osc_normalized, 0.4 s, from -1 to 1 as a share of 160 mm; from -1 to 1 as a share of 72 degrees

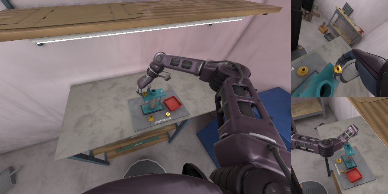R 491 -49 1097, 0 0 -100, -32 95 0, 20, tips 13 23 104, 20 56 105, 5 55 105, -8 34 51, -17 33 46. Base. Head -7 52. Camera 128 -11 1524, 62 -7 -78, -12 -99 0

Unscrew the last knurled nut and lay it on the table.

[-0.002, -0.003, 0.006, 0.000, 0.000, 0.000, 0.85, 0.000, 0.000, 0.000, 0.000, 0.000, 0.000, 0.000, 0.000, 0.000, 0.000, -0.001, -0.008, -0.002, 0.000, -0.007, 0.000, 0.000, 0.000, 0.000, 0.000]
